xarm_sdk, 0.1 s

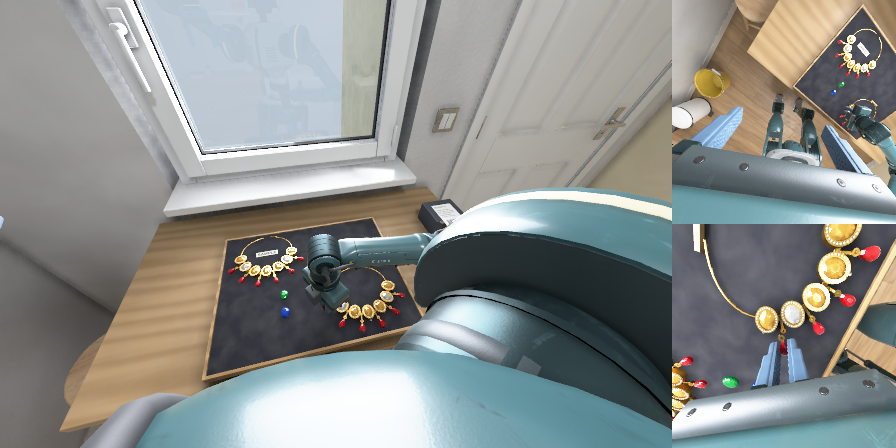R 317 -204 854, 0 0 -100, -100 -3 0, 12. L 389 150 1276, 0 0 -100, 0 -100 0, 110. Base. Head -39 44. Camera 93 -52 1402, 56 -46 -69, -63 -77 0
right.set_servo_cartesian([316.8, -204.1, 854.5, -179.8, -0.1, -88.1])
right.set_gripper_position(91)
left.set_servo_cartesian([388.7, 150.3, 1276.3, 180.0, -0.1, 0.1])
left.set_gripper_position(850)
base.move(0.0, 0.0, 0.0)
head.move(-39.4, 43.9)

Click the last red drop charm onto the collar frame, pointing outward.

right.set_servo_cartesian([315.8, -204.6, 848.5, -179.8, -0.1, -88.2])
right.set_gripper_position(0)
base.move(0.2, 0.0, 0.0)
head.move(-39.3, 43.9)
